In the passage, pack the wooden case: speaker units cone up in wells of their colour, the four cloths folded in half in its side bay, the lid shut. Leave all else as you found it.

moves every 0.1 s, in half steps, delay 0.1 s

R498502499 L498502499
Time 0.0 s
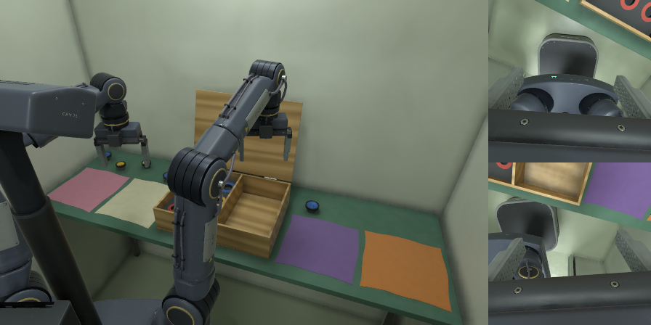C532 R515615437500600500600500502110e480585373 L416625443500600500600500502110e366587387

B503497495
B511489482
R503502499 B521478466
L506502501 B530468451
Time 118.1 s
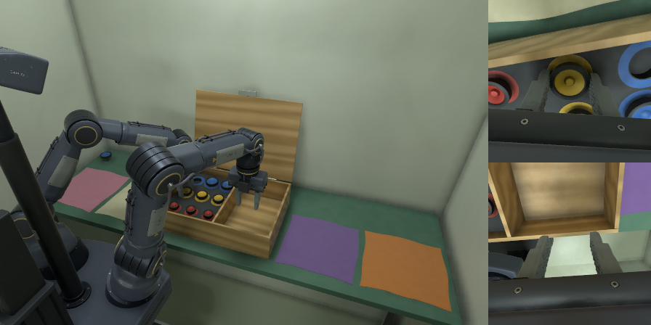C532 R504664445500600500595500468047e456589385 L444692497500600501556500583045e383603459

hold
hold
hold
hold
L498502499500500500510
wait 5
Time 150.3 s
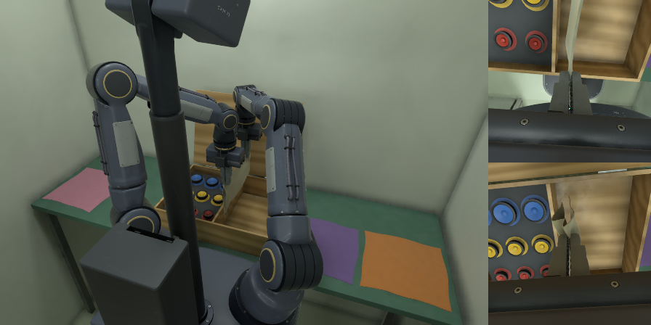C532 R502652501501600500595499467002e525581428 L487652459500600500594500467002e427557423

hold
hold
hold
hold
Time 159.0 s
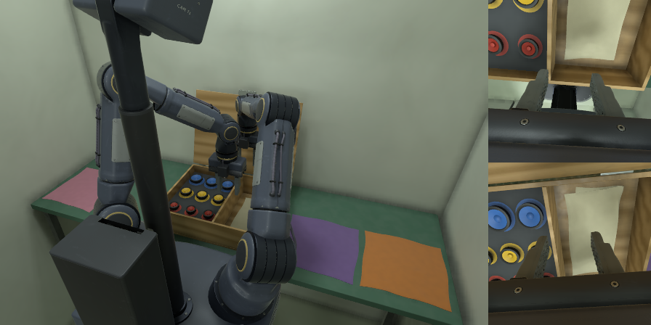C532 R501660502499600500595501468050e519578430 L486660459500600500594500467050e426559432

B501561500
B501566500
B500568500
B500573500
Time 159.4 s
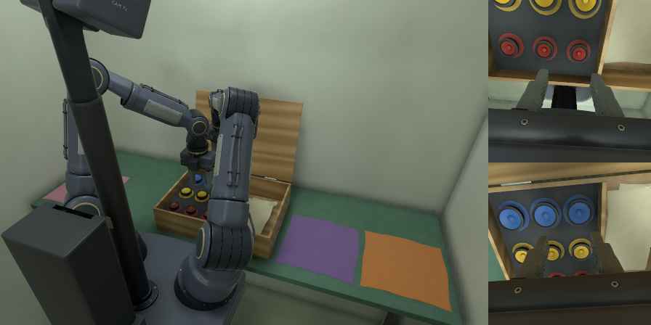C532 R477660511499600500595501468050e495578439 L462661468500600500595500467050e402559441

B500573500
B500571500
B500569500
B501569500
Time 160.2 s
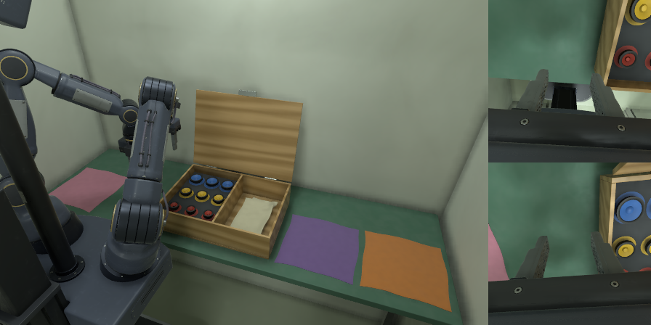C532 R420660531500600500595500468050e439578459 L405661488500600500594500467050e346559461

B500546500
B500537500
B500529500
B500522500
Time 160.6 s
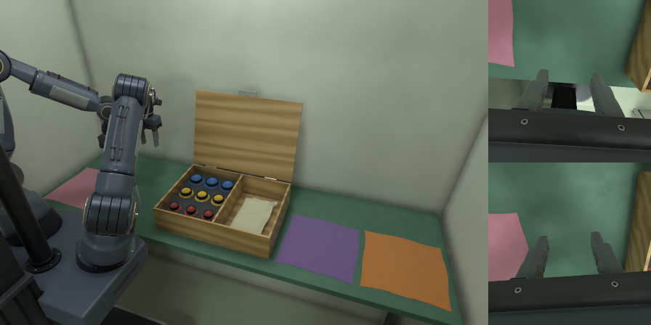C532 R402660538500600500595500468050e420578465 L387660495501600500594500467050e328559467

B500514500
hold
hold
R499502497500500500492 L499502497500500500492
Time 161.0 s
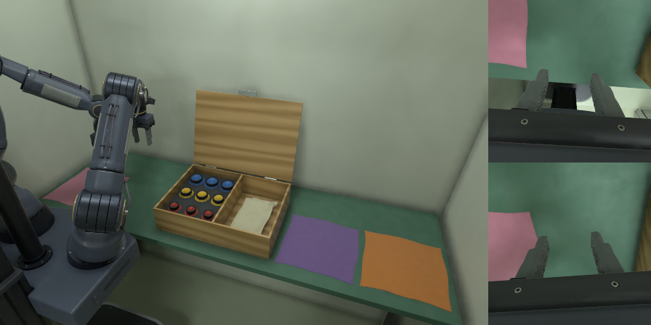C532 R396660540500600500595500468050e414578467 L381661497500600500594500467050e322559469

R480512502 L480512502
R459522505501500498500 L459522505
R438534509 L438534509500500500493
R422542513 L422542513
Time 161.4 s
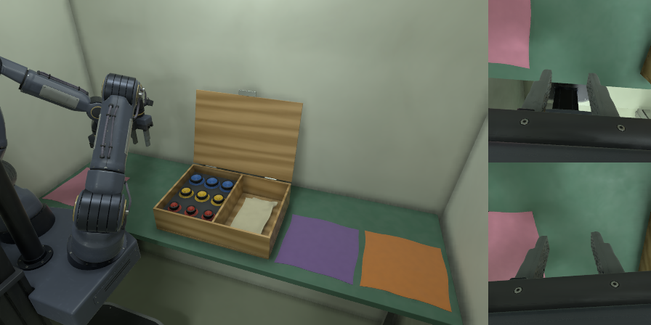C532 R392663540500600500595500467047e412579469 L377663497500600500594499467042e320559470

R414546513500500500496 L416546514
R413546512 L414546513
R415546511 L415544511
R417546512 L415544511
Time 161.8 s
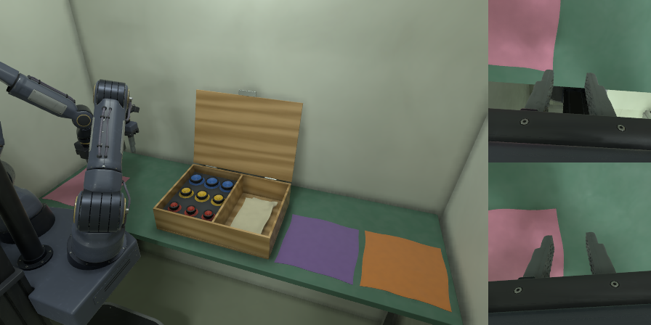C532 R375672543501600500595499467038e401586475 L360672500501600500594499467038e313559471

R416546514 L415546511
R414546513 L417546512
R414546513 L416546514
R417546512 L417546512
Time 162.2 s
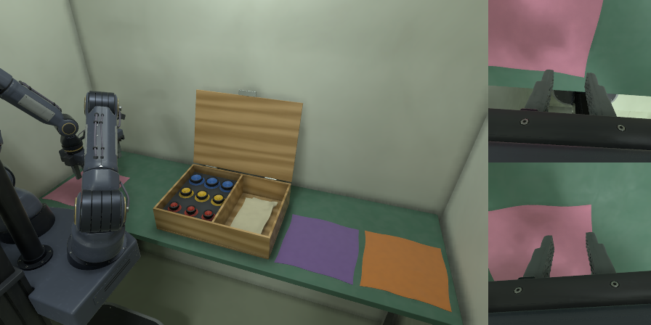C532 R357682546501600500595499467038e389597480 L342682503501600500594499467038e307560473

R422554513 L420554512501500503500
R433562510502500501500 L431560509
R456570506 L457570504
R483572501 L483570501
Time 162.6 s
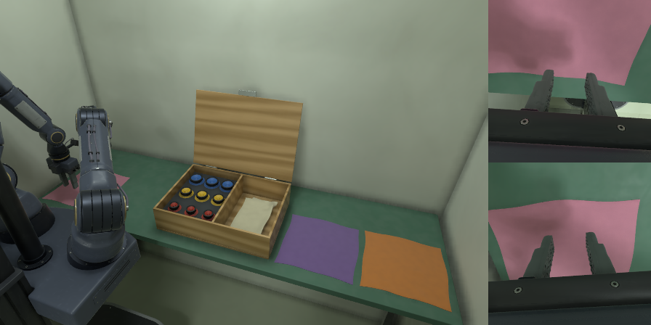C532 R340693549500600500595499467038e377612484 L325693506500600500594500467038e305563481

R498562499 L497560501
R501546498 L500544500
R501522498 L501524498
hold
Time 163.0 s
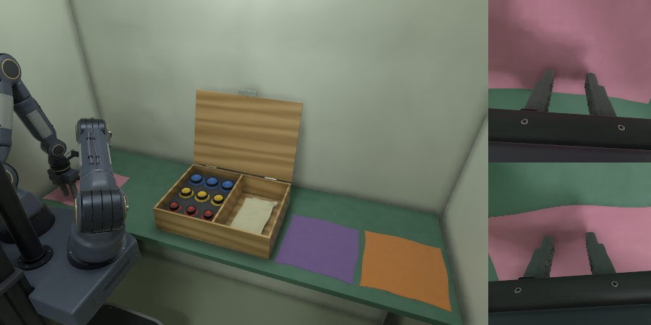C532 R338706549500600500595500467038e375621485 L323706507500600500594500467038e313571493

R501500498
hold
hold
R504504498 L501502498
R504506498 L501506498
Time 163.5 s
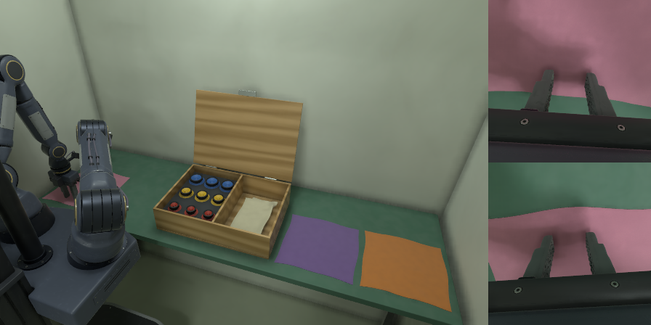C532 R338707549500600500595500467038e375621485 L323707507500600500594500467038e314572494

R504506498 L501508498
R501506498 L499506497
R501504498
hold
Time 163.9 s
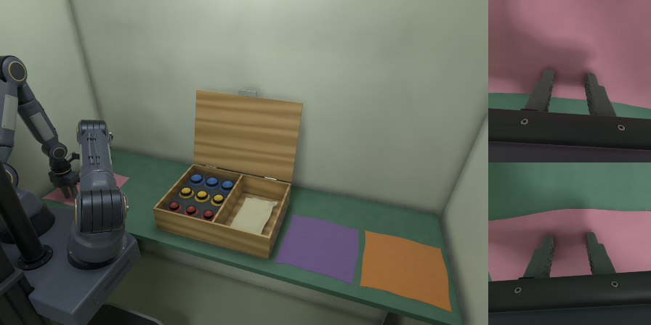C532 R339708549500600500595500467038e375622486 L323708506500600500594500467038e315572495

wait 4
R498500499
hold
R499500497
hold
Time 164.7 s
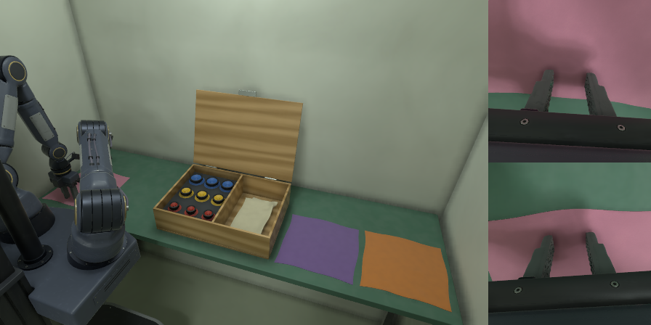C532 R338708549500600500595500467038e375622486 L323708506500600500594500467038e315572495

hold
L501502498
R501504498 L501504498
R501510498 L501508498
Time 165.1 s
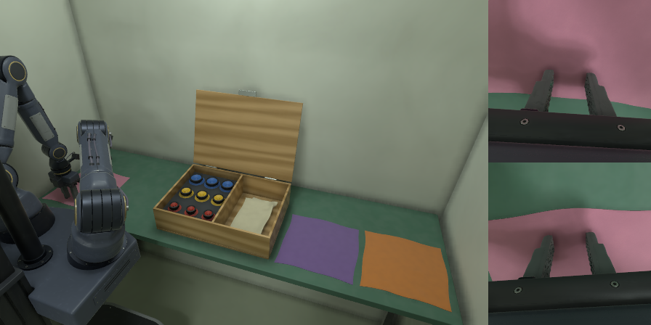C532 R338708549500600500595500467038e375622486 L323708506500600500594500467038e315572495

R501512498 L501508498
R501508498 L501506498
R501508498 L498506499
R501510498500500500492 L498506499500500500492
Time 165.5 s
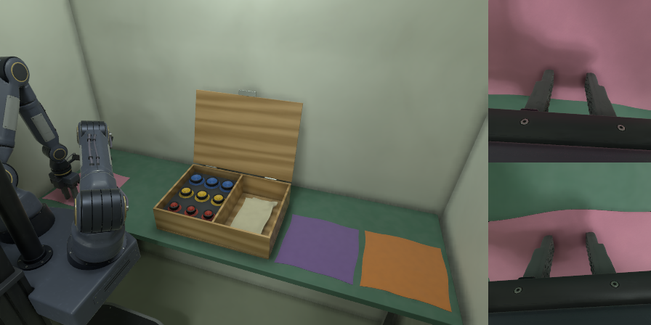C532 R338709549500600500595500467038e375622486 L323709506500600500594500467038e316573496

hold
R501508498 L501504498
hold
hold
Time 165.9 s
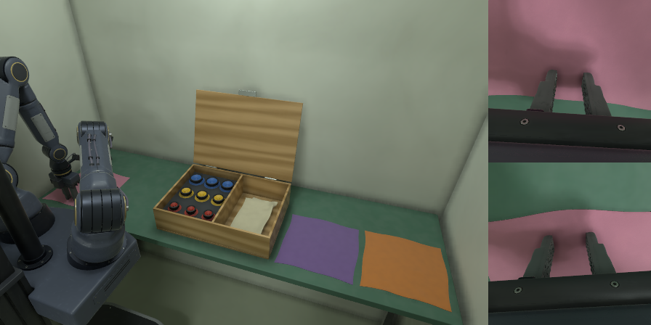C532 R338709549500600500595500467032e375623486 L323709506500600500594500467030e315573496

hold
R499508497500500500492 L498506499500500500493
hold
R499506497500500500493 L498504499502500501493
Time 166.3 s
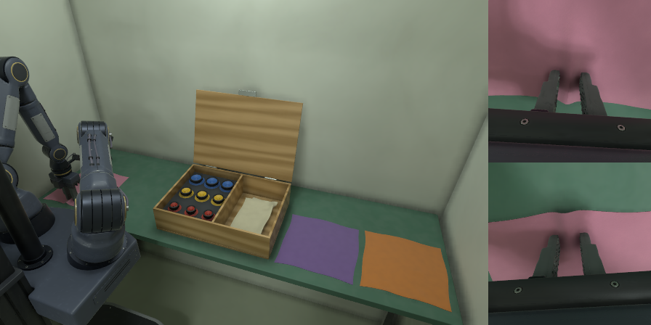C532 R338709549500600500595500467024e375623486 L323709506500600500594500467024e315573496

hold
R499508497500500500493 L501506498500500500493
hold
R498508499499500502496 L499504497500500500496
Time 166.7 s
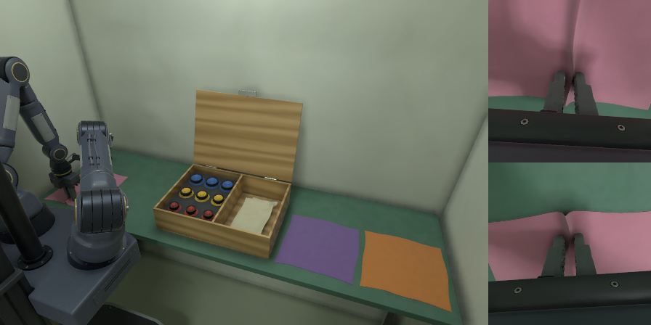C532 R339709549501600500595500467011e375622486 L323709506500600500594500467011e316573496

hold
R498508499502500501497 L499504497500500500497
hold
R499506497500500500500 L499506497
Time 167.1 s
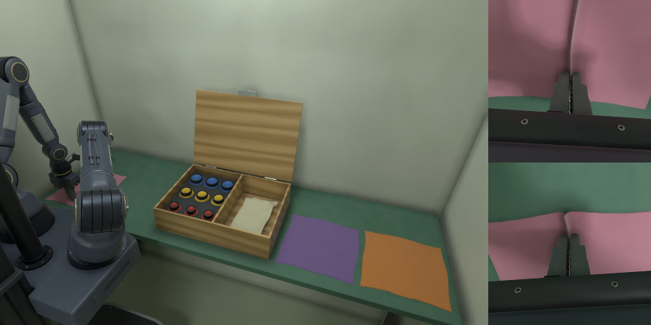C532 R339709549500600500595500467002e375623486 L323709506500600500594500467002e316573496

hold
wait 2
R498494499 L499492497
R498478499 L499476497
R499456497 L499456497
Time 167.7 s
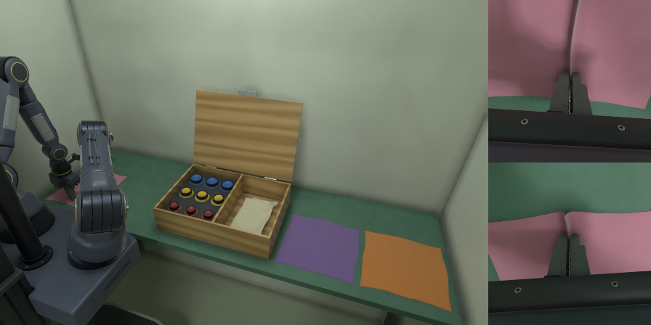C532 R338709549500600500595500467002e375622486 L323708506500600500595500467002e315573496

R499444497 L499446497
R501438498 L501440498
R501440498 L501442498
R501438498 L501440498
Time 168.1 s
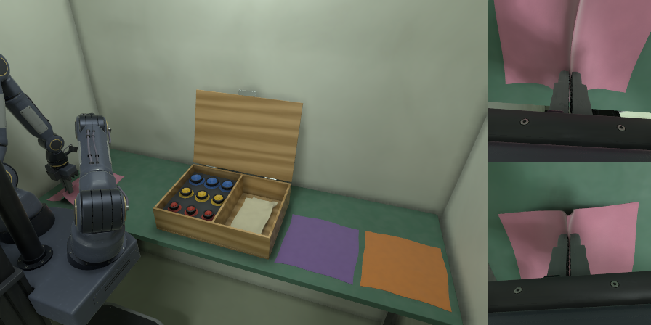C532 R338698549500600500595500467002e375616484 L323697506500600500594500467002e307565485

R501440498 L502440497
R506442499 L506442499
R510442499 L512442500
R519444500 L519446500
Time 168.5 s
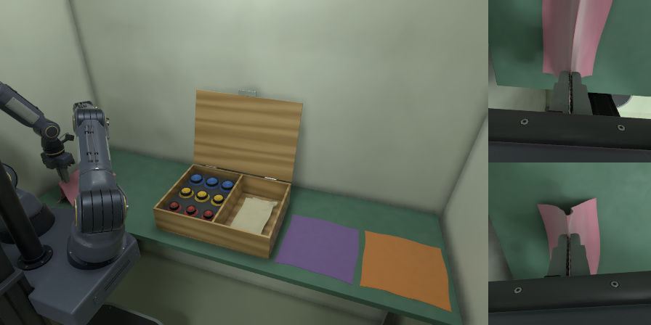C532 R339683549500600500595500467002e377608482 L324683507500600500594500467002e297559469

R526446500 L526448500
R535450500 L534452502
R539454501 L538456500
R541456502 L544456501
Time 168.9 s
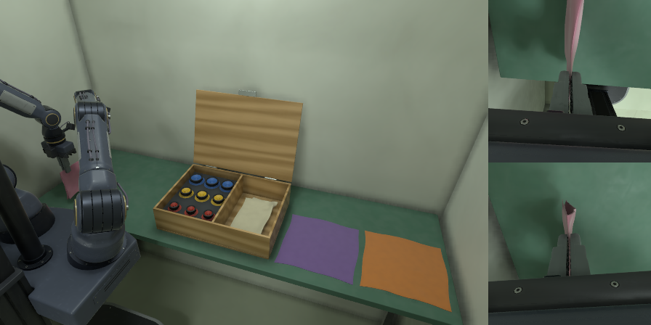C532 R344673550500600500595500467002e380603481 L329673507500600500594500467002e294558464

R542460500 L545460500
R547464496 L546464498
R550464496 L548466494
R552468492 L552470492
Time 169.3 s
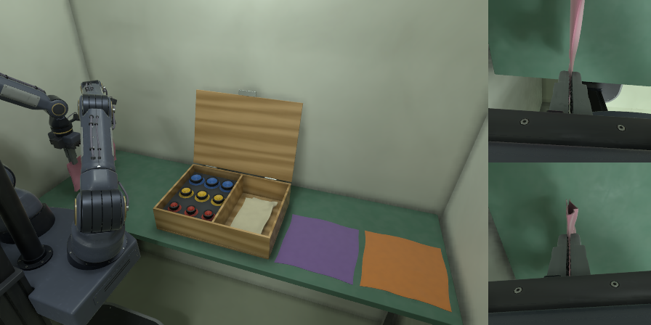C532 R353664550500600500595500467002e386596480 L338664507500600500594500467002e295558462

R554472489 L554474489
R553476486 L554478484
R554480484 L554480484
R557480484 L556480485
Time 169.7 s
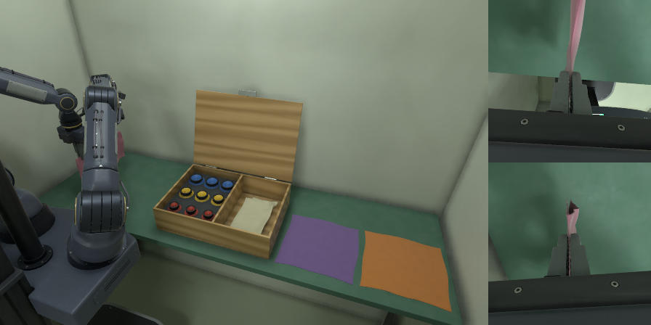C532 R365657548500600500595500468002e396587475 L351657505500600500594500467002e299558464

R554480484 L556480485
R549482486 L550484484
R543484487 L544486485
R535488489 L535488489
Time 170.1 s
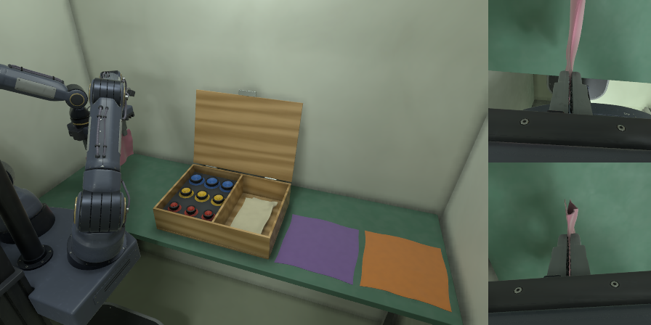C532 R376653545500600500595500467002e401582472 L361653502500600500594500467002e303557465

R527492491 L526492492
R513496494
L504500498
hold
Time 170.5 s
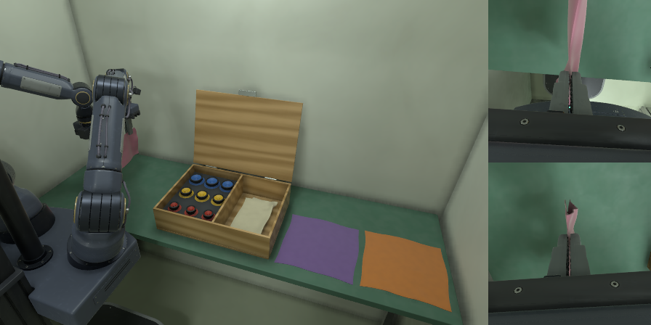C532 R381651544500600500595500467002e405580470 L366651501500600500594500467002e306557466

hold
hold
hold
hold
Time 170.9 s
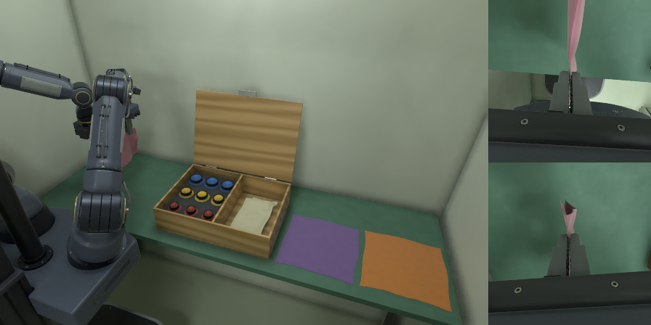C532 R381651544500600500595500467002e405580470 L366651501500600500594500467002e306557466

hold
hold
B500497500
B500489500
